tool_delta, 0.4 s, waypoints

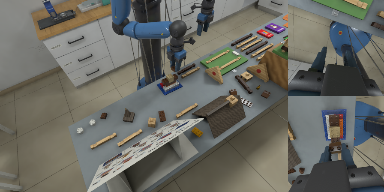R 108 610 638, 0 100 0, -57 0 82, 30. L 317 599 936, 0 100 0, -79 0 -61, 50. Base. Camera 750, -9 80 59, 99 11 0

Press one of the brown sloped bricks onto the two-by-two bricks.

R501499506500500508470 L500500500 B500500500
